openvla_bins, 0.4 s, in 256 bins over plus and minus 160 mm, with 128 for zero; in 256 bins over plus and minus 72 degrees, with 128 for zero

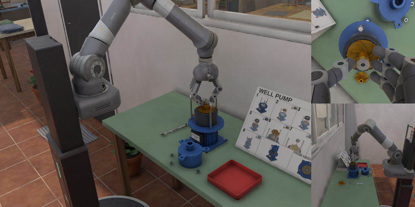R 232 -23 1454, 8 89 46, -100 10 -1, 33, tips 0 -29 176, 30 28 178, 0 27 178, -30 27 178. Camera 891, -8 -89 -45

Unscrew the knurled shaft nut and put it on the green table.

128 128 128 128 127 128 33 128 134 128 128 124 128 128 122 128 128 123 128
